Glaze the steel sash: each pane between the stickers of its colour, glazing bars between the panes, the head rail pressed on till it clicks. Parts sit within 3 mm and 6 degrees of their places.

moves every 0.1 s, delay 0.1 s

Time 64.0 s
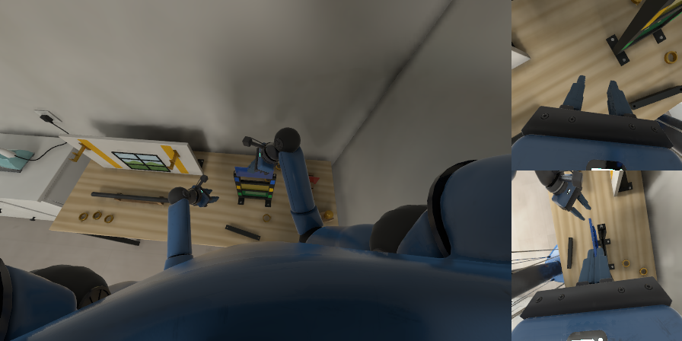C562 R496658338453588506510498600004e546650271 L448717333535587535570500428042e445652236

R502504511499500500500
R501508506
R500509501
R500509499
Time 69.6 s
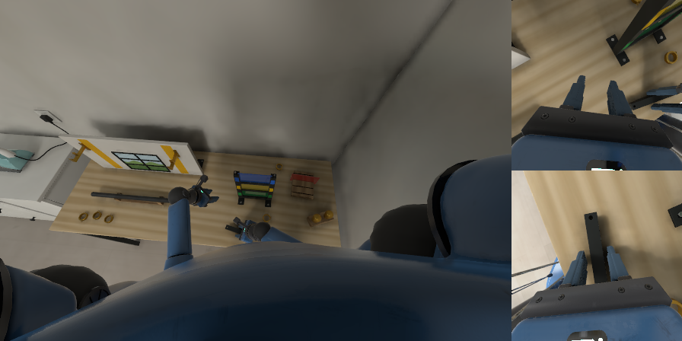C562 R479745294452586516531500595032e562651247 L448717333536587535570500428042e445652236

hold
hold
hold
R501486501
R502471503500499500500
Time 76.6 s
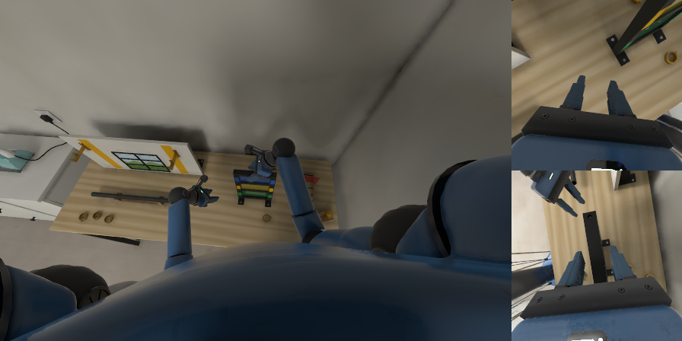C562 R494676341450587505509500600048e547651267 L448717333536587535570500428042e445652236

R498475482
R497480467
R497487460
R497492461
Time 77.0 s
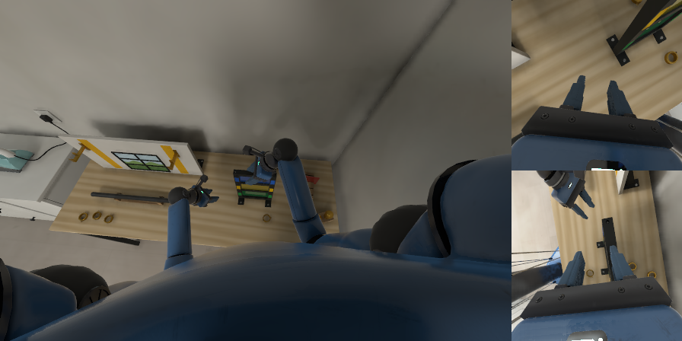C562 R493666329451587505510500600048e549651260 L449717333536587535570500428042e445652235

R497495468
R497497476
R498498484
R499499491
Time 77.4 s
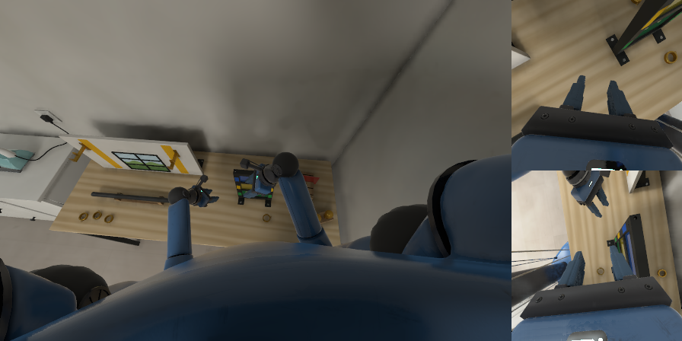C562 R492664318450587505510500600048e553652252 L448717333536587535570500428042e445652236

R500500496
hold
hold
hold
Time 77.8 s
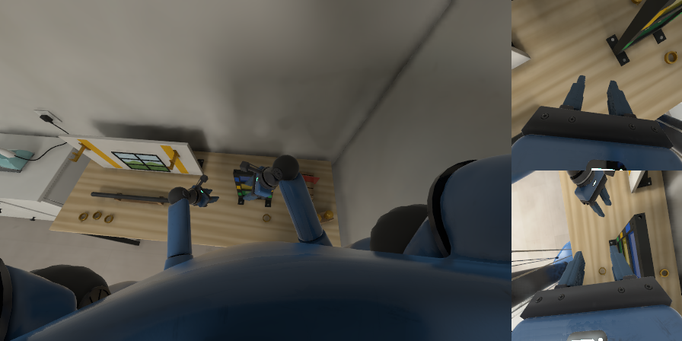C562 R492664317450587505509500600048e553651251 L448717333536587535570500428042e445652236

hold
hold
hold
hold
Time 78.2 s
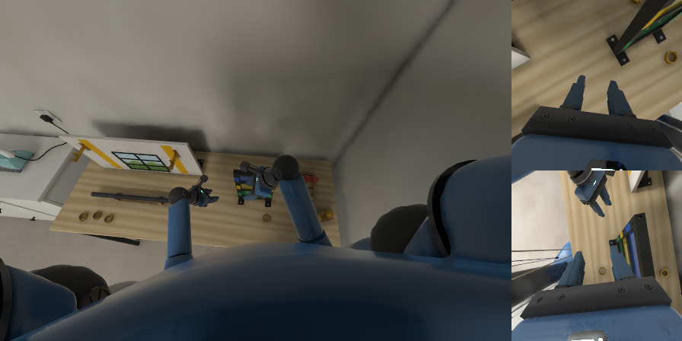C562 R492664317450587505509500600048e553651251 L448717333536587535570500428042e445652236

hold
hold
hold
hold
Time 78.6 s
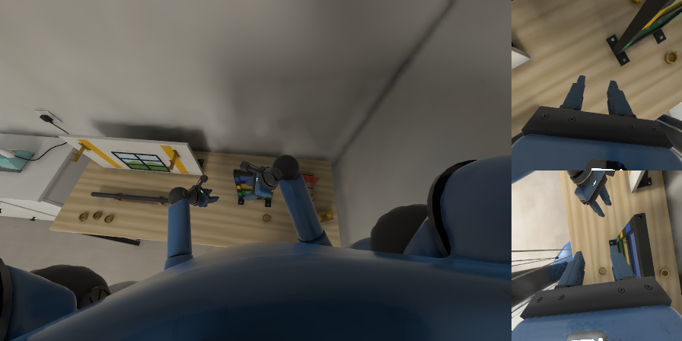C562 R492664317450587505509500600048e553651251 L448717333536587535570500428042e445652236

done
